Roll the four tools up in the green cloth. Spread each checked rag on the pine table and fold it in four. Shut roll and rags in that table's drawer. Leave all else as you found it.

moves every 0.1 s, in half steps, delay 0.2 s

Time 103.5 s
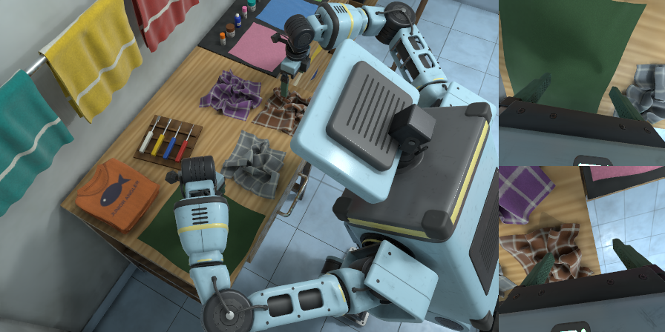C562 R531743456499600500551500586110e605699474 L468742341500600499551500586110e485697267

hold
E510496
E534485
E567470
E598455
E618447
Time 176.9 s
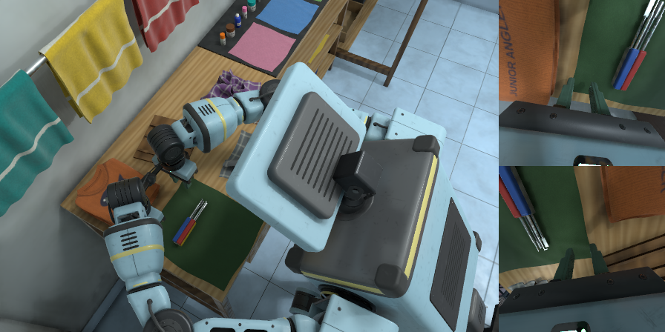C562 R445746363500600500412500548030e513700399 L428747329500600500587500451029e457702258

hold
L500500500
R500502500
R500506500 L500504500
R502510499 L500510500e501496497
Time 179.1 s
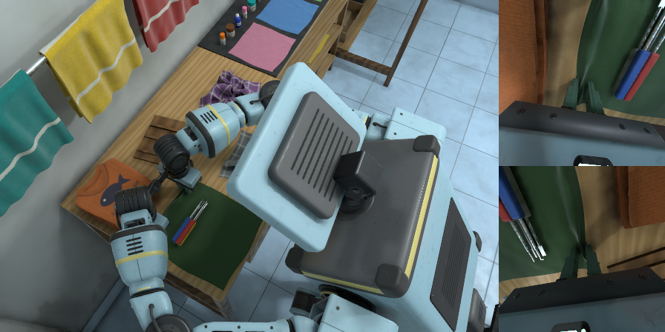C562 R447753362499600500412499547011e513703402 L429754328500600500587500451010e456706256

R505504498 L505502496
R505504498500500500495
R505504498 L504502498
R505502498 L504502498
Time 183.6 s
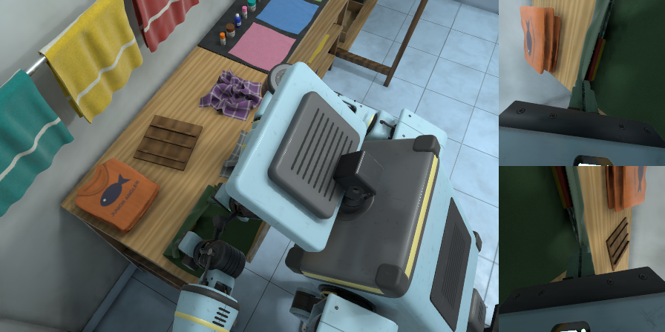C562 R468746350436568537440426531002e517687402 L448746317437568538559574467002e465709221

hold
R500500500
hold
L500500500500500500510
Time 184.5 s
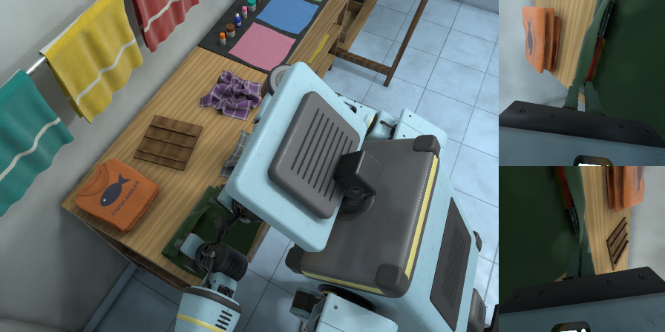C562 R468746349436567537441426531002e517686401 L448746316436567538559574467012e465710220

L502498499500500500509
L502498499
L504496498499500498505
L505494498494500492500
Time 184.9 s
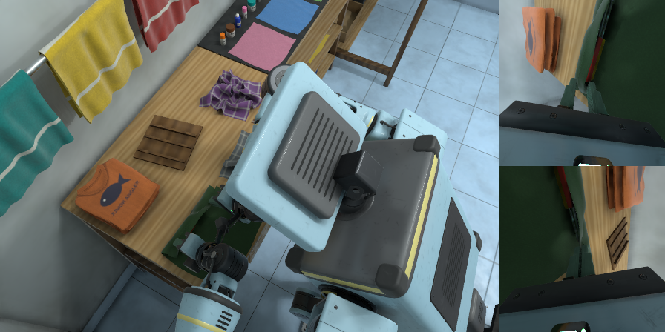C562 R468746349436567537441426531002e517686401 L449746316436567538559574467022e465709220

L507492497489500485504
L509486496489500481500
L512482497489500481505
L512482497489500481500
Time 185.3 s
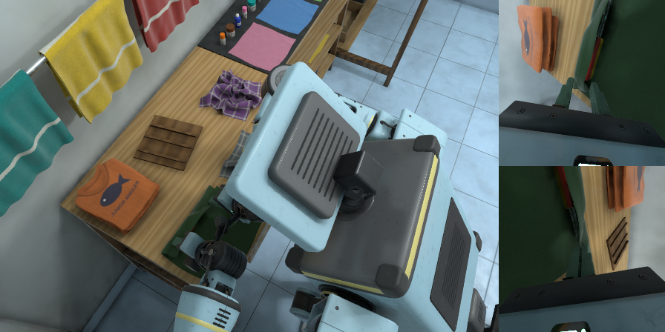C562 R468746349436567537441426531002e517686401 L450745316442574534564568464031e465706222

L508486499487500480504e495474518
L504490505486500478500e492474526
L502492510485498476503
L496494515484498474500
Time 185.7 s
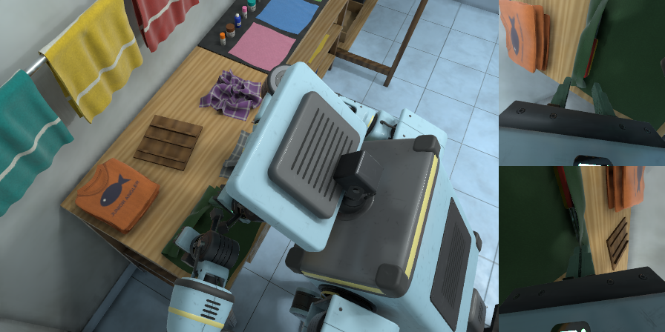C562 R468746349436567537441426531002e516686401 L452741315454584527573554458040e464701226

L492494521486500473504
L489494525486500473500
L488494527484500474503
L490496526484500474500
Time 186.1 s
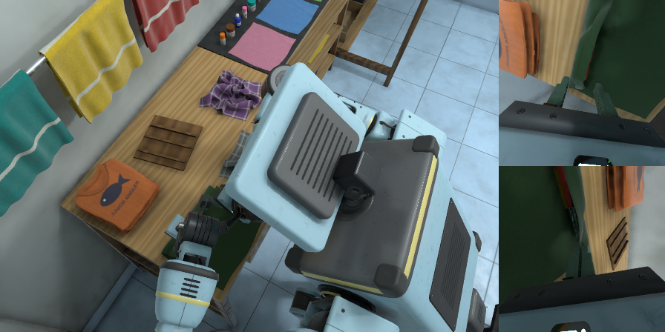C562 R468746349436567537441426531002e517686401 L451740319471594517582533454047e461699235

L492498521484500474504
L496498515486500473500
L498498510488500477500
L500500504492500486500
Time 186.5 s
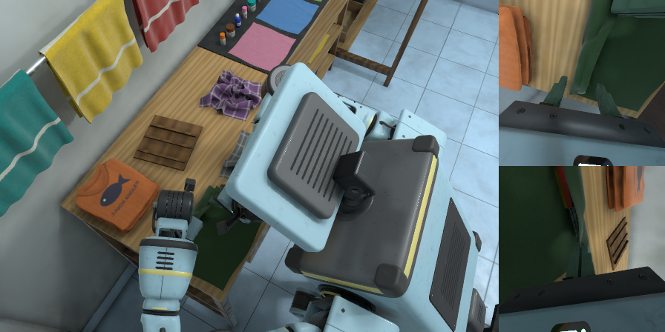C562 R468746349436567537441426531002e516686401 L449739324491599505587510451054e458698247

hold
hold
hold
L500508500
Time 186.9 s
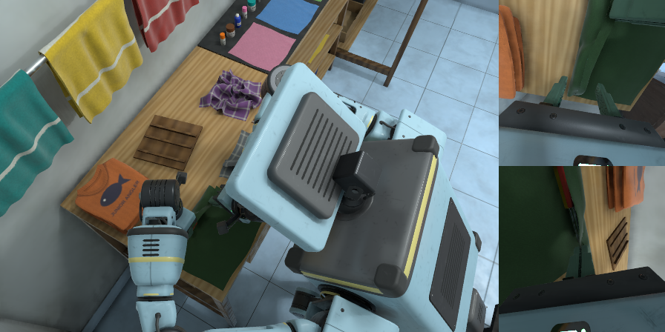C562 R468746349436567537441426531002e517686401 L449739325500600500587500451054e458698250

L497520499e500502496
L497534499
L499542498
L499546498
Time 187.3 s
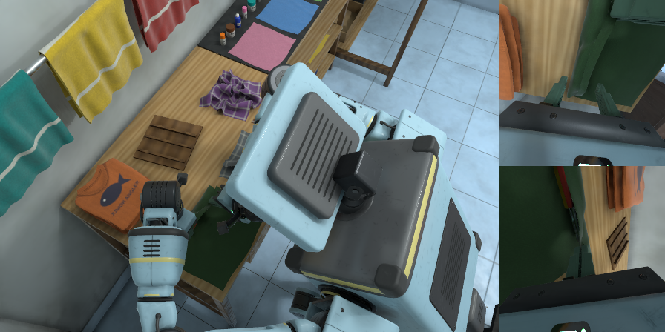C562 R468746349436567537441426531002e517686401 L448743325500600500587500451054e458699249

L499544498
L499536498
L499524498
L500512500
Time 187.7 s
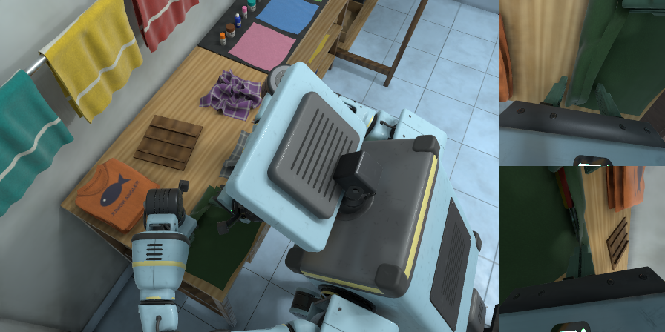C562 R468746349436567537441426531002e517686401 L449751324500600500587500451054e457704248

L500504500
hold
L500500500500502500496
hold
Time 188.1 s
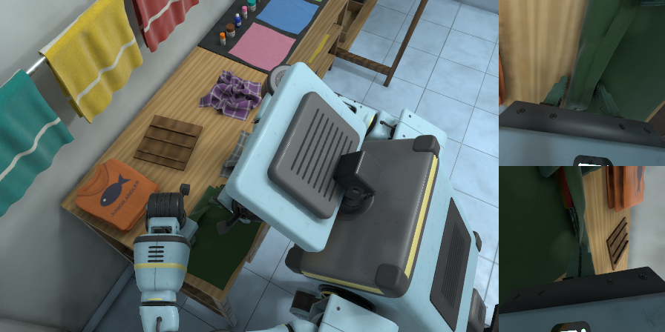C562 R468746349436567537441426531002e517686401 L448754324500600500587500451054e457705248

L500500500500500500496
L500500500500500500496
hold
L500500500500500500496
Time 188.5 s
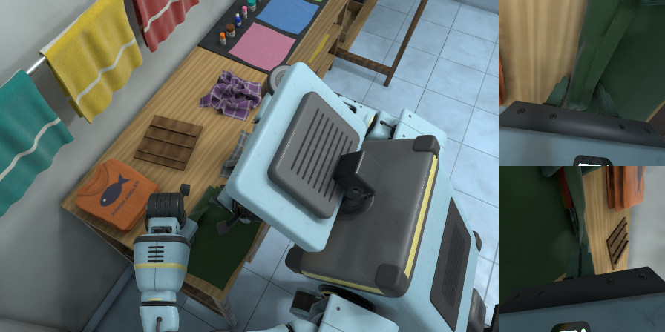C562 R468746349436567537441426531002e517686401 L448754324500600500587500450046e457705248

hold
L500500500500500500496
hold
L500498500500500500496
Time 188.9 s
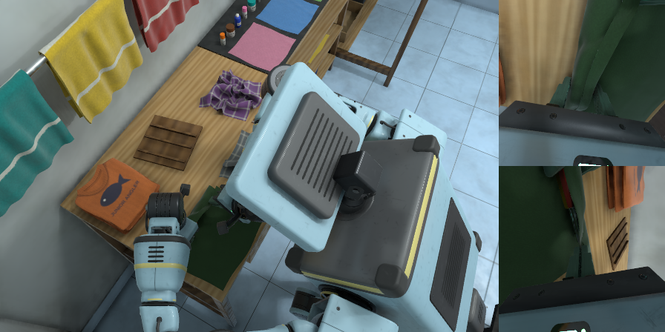C562 R468746349436567537441426531002e517686401 L448754324500600500587500450038e457705248

hold
L500500500500500500496
hold
L500500500500500500496
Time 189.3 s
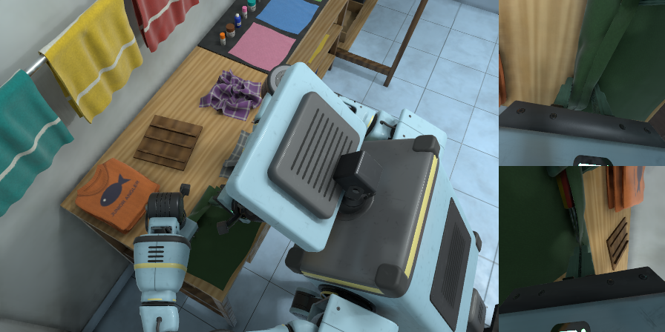C562 R468746349436567537441426531002e517686401 L448753324500600500587500450030e457705248

hold
L500500500500500500496
hold
L500500500500500500496
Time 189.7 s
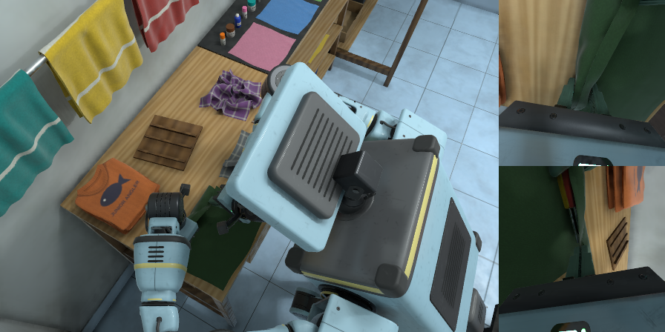C562 R468746349436567537441426531002e517686401 L448753324500600500587500450026e457705248

hold
hold
L500500500500500500506
hold
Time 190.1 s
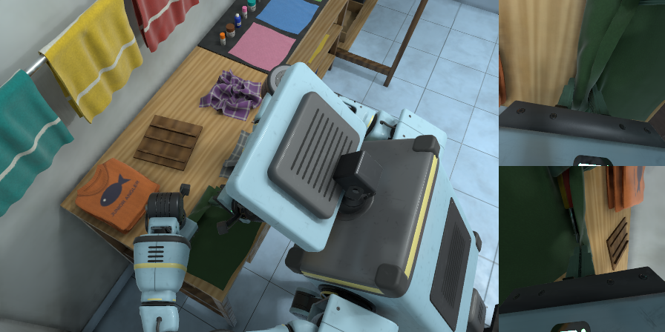C562 R468746349436567537441426531002e517686401 L448754324500600500587500450026e457705248

hold
hold
hold
hold
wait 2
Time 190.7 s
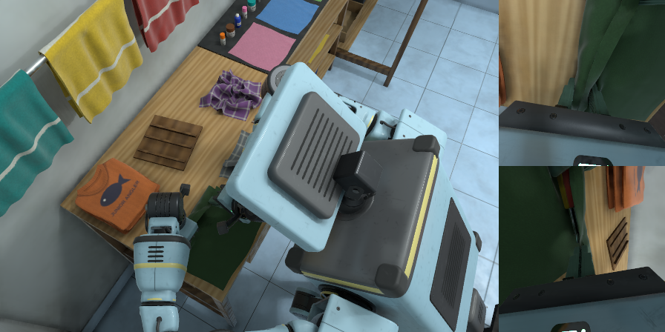C562 R468746349436567537441426531002e517686401 L448753324500600500587500450026e457705248

R500500500500500500510
R500500500502500499507
hold
hold
R502498499500500500507
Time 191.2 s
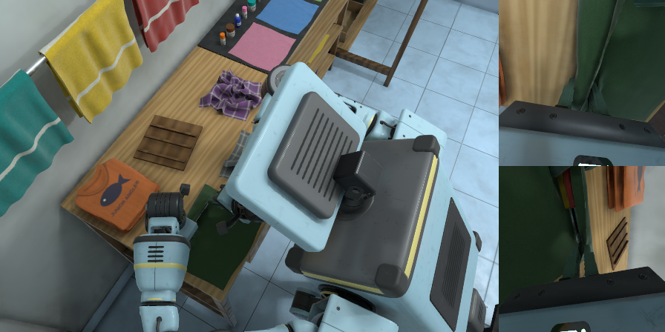C562 R468746349436567538440426531008e516686401 L448753324500600500587500450026e457705248

hold
R502498499500500500507
R502498499
R504496498497500499506
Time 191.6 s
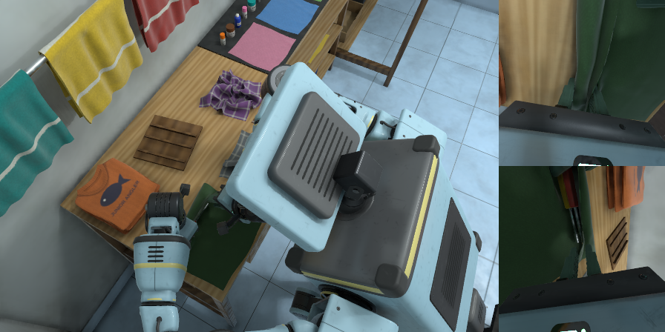C562 R469745349436567538440426531022e516686401 L448754324500600500587500450026e457705248

R506492495494500492500
R506488495491500484505
R508484494489500481500
R508482494488500479505
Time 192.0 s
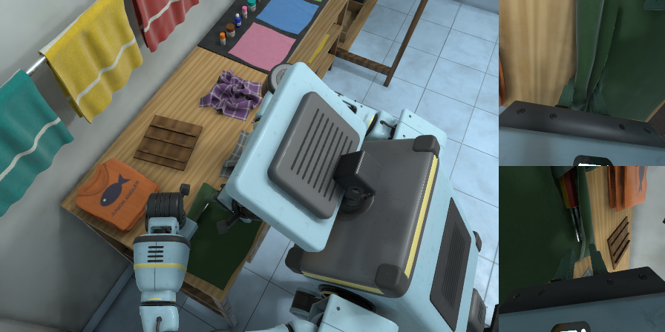C562 R470744348440572535436431533033e517685402 L448754324500600500587500450026e457705248

R506484493488500479500
R504488494487500480504
R500492496486502478500
R494496501485502476504
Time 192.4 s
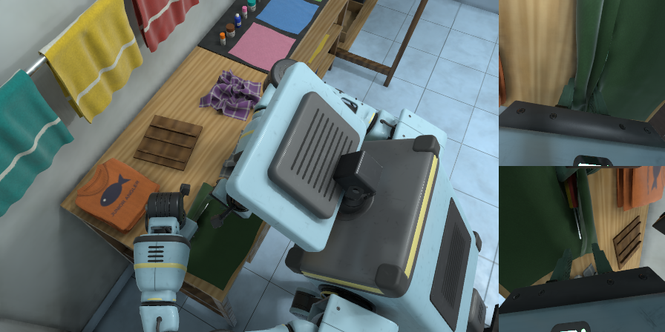C562 R471740347452584528426445539042e518686405 L448754324500600500587500450026e457705248

R486498502485500476500e501508508
R480500504484500474503 Le501494497
R476500506484500474500
R473500508484502474504
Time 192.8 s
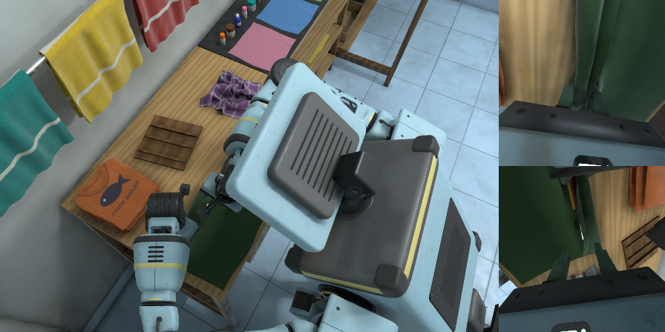C562 R468739348472595516417468546049e518688407 L448753324500600500587500450026e457704248

R475502507486502473500
R480498504487500475503
R486500504485500476500
R492500501486500478500
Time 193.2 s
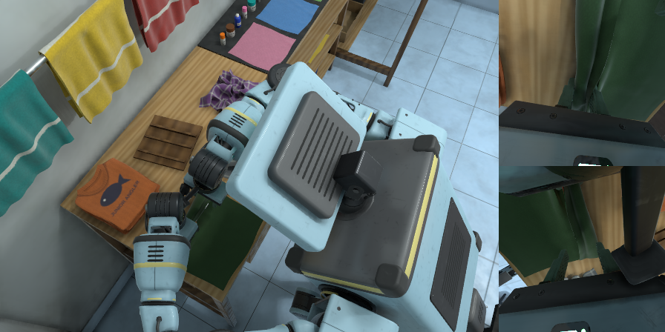C562 R463739349489599507413487548056e516692406 L448754324500600500587500450026e457704248

R497500499492500486500
hold
hold
hold
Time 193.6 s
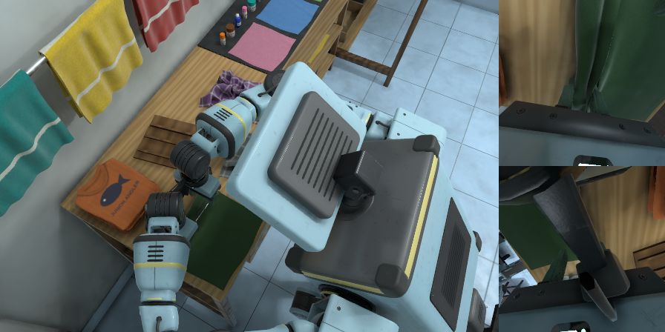C562 R462740349500600500413500549056e515695404 L448753324500600500587500450026e457704248

hold
hold
hold
hold
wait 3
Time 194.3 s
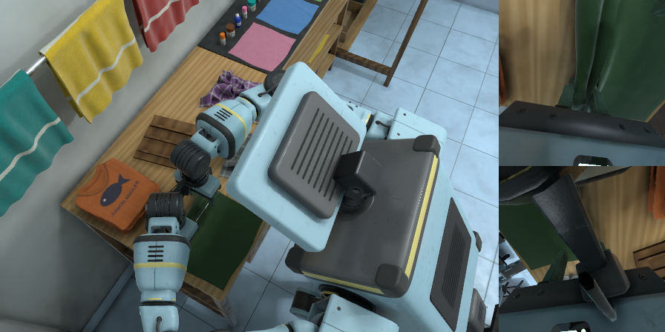C562 R462740349500600500413500549056e515695404 L448754324500600500587500450026e457704248

hold
hold
hold
hold
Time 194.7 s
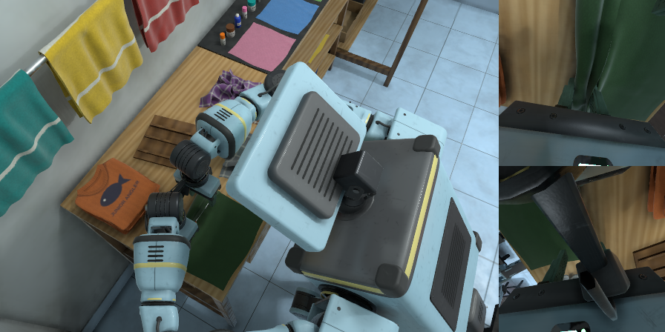C562 R462740349500600500413500549056e515695404 L448754324500600500587500450026e457704248

hold
hold
hold
hold
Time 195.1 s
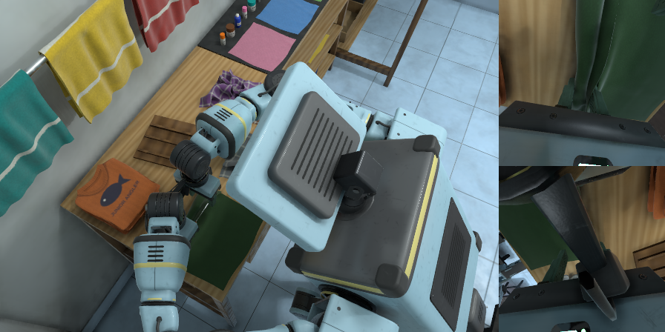C562 R462740349500600500413500549056e515695404 L448754324500600500587500450026e457704248

hold
hold
hold
hold
hold
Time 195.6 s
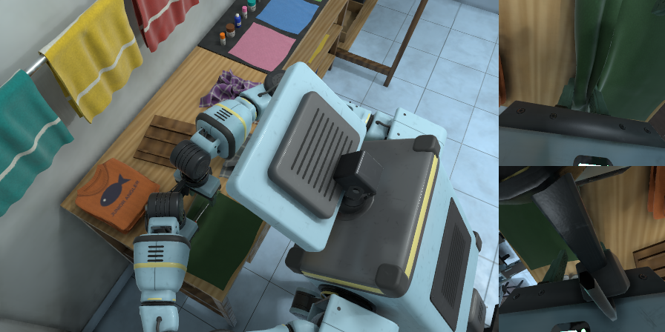C562 R462740349500600500413500549056e515695404 L448754324500600500587500450026e457704248

hold
hold
hold
hold
hold
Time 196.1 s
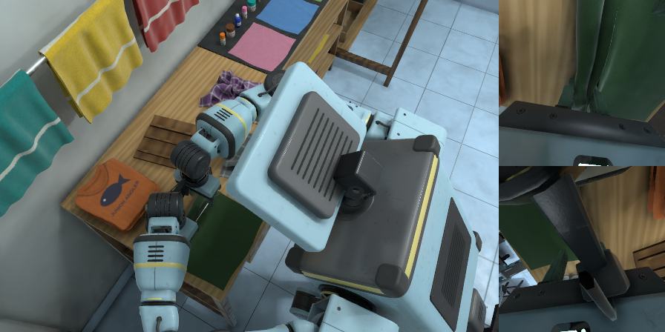C562 R462740349500600500413500549056e515695404 L448754324500600500587500450026e457704248

hold
hold
hold
hold
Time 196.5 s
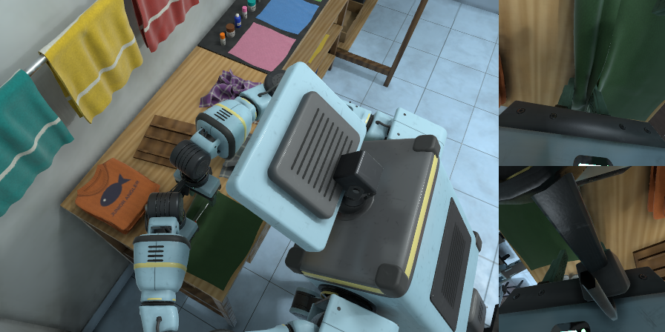C562 R462740349500600500413500549056e515695404 L448754324500600500587500450026e457704248

hold
hold
hold
hold
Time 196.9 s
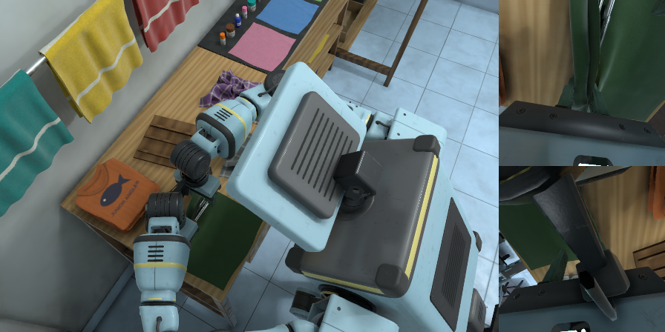C562 R462740349500600500413500549056e515695404 L448754324500600500587500450026e457704248

hold
hold
hold
hold
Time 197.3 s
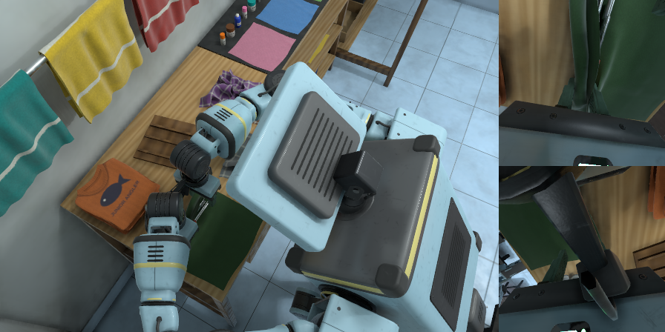C562 R462740349500600500413500549056e515695404 L448754324500600500587500450026e457704248

hold
hold
hold
hold
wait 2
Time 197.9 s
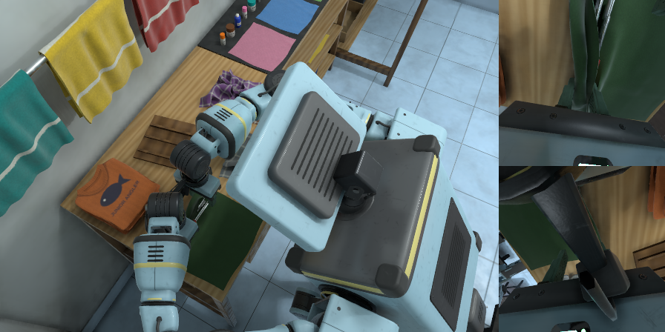C562 R462740349500600500413500549056e515695404 L448754324500600500587500450026e457704248

hold
hold
hold
hold
hold
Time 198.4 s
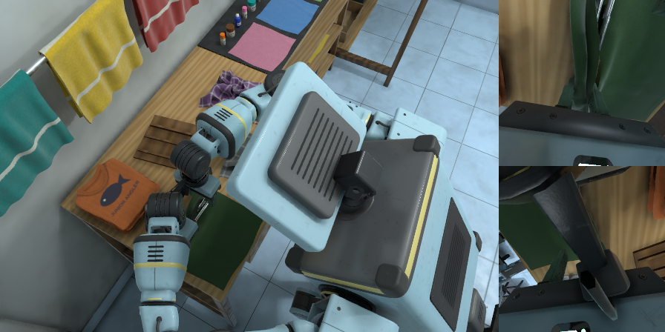C562 R462740349500600500413500549056e515695404 L448754324500600500587500450026e457704248

hold
hold
hold
hold
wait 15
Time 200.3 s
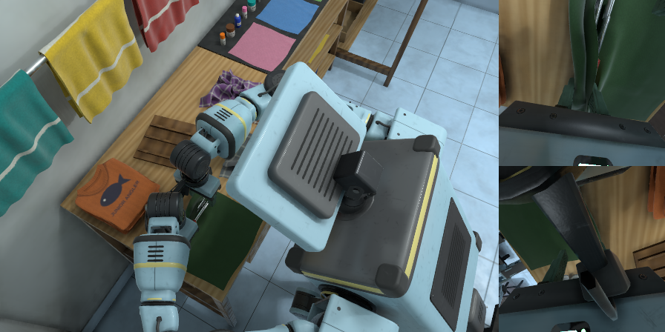C562 R462740349500600500413500549056e515695404 L448754324500600500587500450026e457704248

hold
hold
hold
hold
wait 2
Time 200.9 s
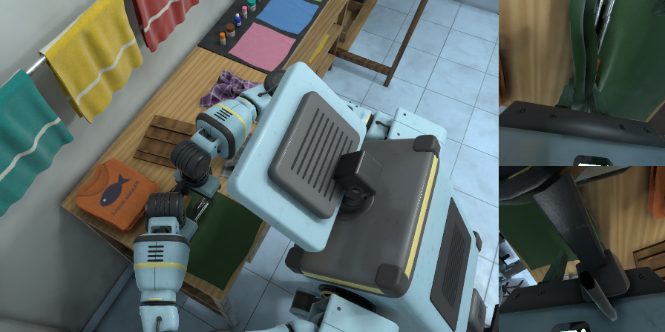C562 R462740349500600500413500549056e515695404 L448754324500600500587500450026e457704248

hold
hold
hold
hold
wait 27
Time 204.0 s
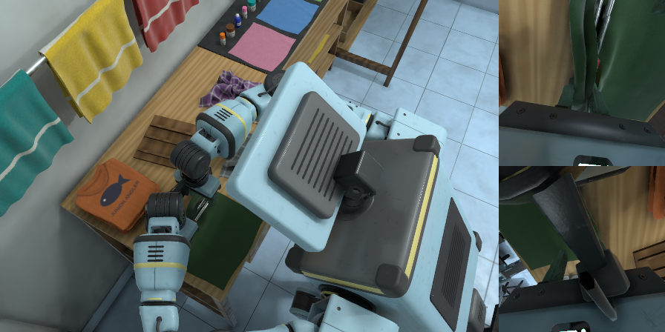C562 R462740349500600500413500549056e515695404 L448754324500600500587500450026e457704248

hold
hold
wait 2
R496504502500500500505
R493508503500500500510
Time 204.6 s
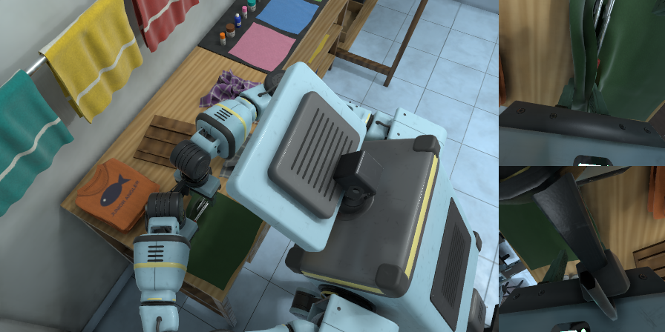C562 R462740349500600500413500549056e515695404 L448753324500600500587500450026e457704248

R491514504
R490520502
R494524501
R500528500
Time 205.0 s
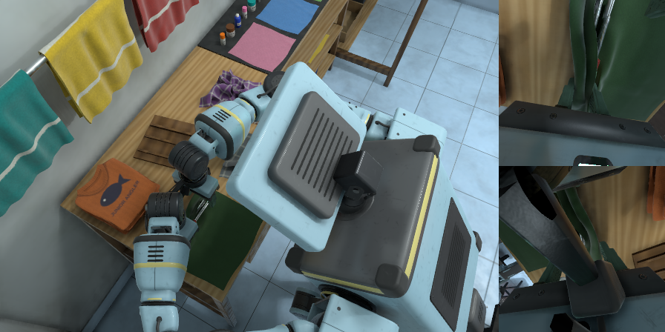C562 R461742350500600500413500549066e515697404 L448753324500600500587500450026e457704248

R500532500
R500532500
R500528500
R500520500
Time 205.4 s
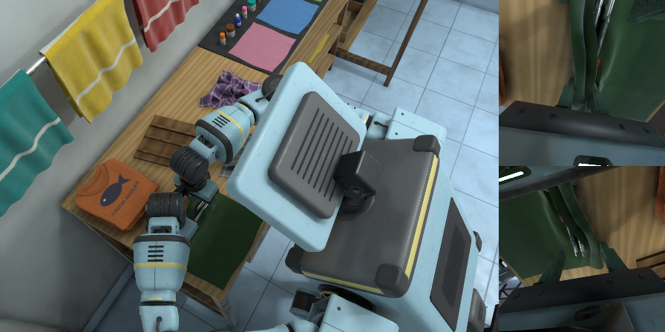C562 R460749350500600500413500549066e514701404 L448754324500600500587500450026e457704248

hold
hold
R500500500500500500492
hold
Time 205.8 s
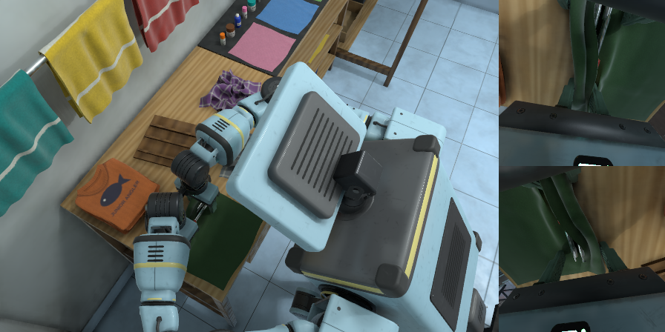C562 R460752350500600500413500549066e514702404 L448754324500600500587500450026e457704248

R502500499
hold
R502500499500502500492
hold
